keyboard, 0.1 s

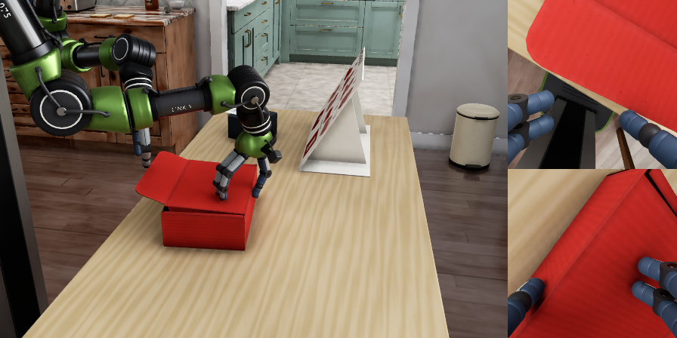R -32 514 1032, -31 94 -11, -72 -32 -61, 81, tips 0 -52 146, 12 48 147, -12 43 146. L -249 472 1120, -1 100 1, 28 1 -96, 56, tips 0 32 140, 12 -41 142, -12 -41 142. Base. Camera 600, 0 41 91, 100 0 0

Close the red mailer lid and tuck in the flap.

R> x14 L> z12 thumb 0 2 0
